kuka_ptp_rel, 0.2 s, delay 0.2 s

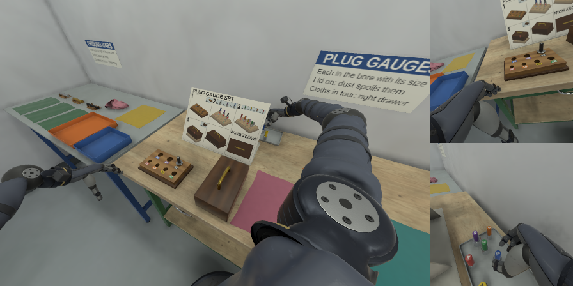R joints 89 83 -121 37 164 -49 -30, 455 -755 973, 29 43 -85, 83 -56 0, 18, tips 15 23 125, 15 70 126, 7 43 74, -10 41 66, -22 40 60. L joints 69 23 -70 61 98 -59 -20, 637 48 944, -24 -23 -94, -62 78 -3, 96, tips 15 12 123, 21 -106 124, 4 -106 125, -13 -107 122, -28 -104 102. Torso joints 733. Base. Head -41 41. Camera 113 -56 1452, 56 -50 -66, -66 -75 0

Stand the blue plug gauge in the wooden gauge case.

R: PTP_REL {A1 -3.46, A2 0.02, A3 3.57, A4 0.05, A5 -0.18, A6 0.28, A7 -0.29}
R: GRIP(17.8)
